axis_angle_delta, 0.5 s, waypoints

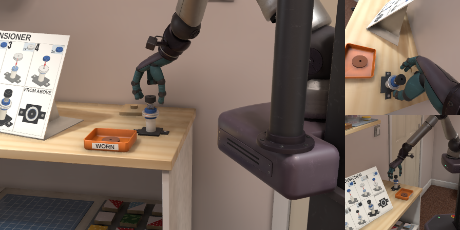R 570 153 905, 0 0 -100, 88 47 0, 65, tips 14 7 124, 24 86 125, 6 87 125, -10 41 63, -22 40 56. Base. Camera -649 593 1266, 88 -37 -30, -39 -92 0

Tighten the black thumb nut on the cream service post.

position: -1.8 -0.5 6.3; rotation: 0.26 -0.97 0.00 7.6; gripper: 6.4; thumb: 0.0 0.0 0.0; index: 0.0 0.0 0.0; middle: 0.0 0.0 0.0; ring: 0.0 -0.1 0.2; little: 0.0 0.0 0.3
base: 0.0 0.0 0.0
